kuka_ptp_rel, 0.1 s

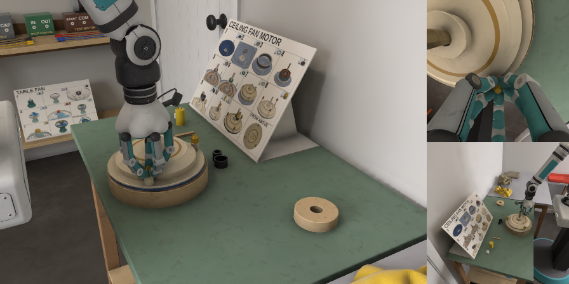R joints -10 9 142 0 29 126, 381 57 87, 0 0 -100, -45 -90 0, 10, tips 0 -14 147, 13 -3 146, 12 6 146, -6 11 146, -13 1 146. Torso joints 661. Base. Camera 197 -640 511, 38 80 -46, 90 -43 -1

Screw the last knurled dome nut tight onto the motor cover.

PTP_REL {A1 0.04, A2 0.00, A3 -0.01, A4 -0.07, A5 0.04, A6 8.49}
GRIP(6.2)
SET_middle({middle_x -1.2, middle_y 1.2, middle_z 0.2})
SET_ring({ring_x -1.1, ring_y -0.2, ring_z 0.4})
SET_little({little_x 0.2, little_y -1.7, little_z 0.0})
